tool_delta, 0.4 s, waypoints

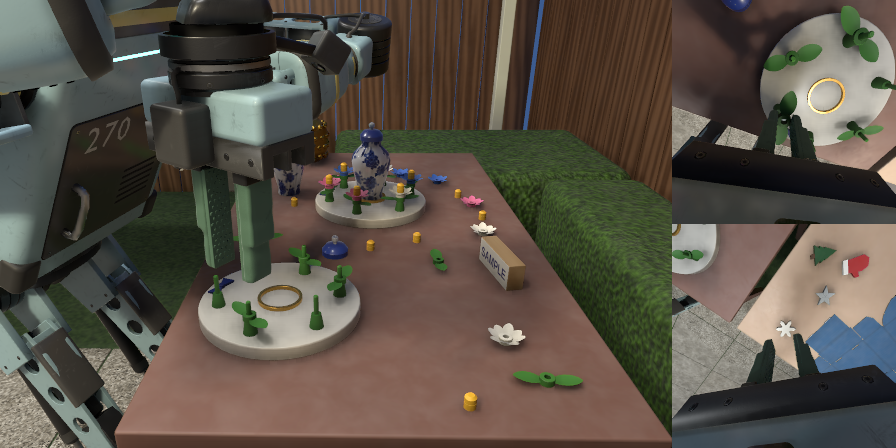R -72 179 353, 0 100 0, 79 0 -62, 27. L -127 361 785, 0 100 0, 17 0 -98, 18. Base. Camera 461, 0 40 92, 100 1 0

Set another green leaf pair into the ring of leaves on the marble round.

R500500500 L482492508500499501496
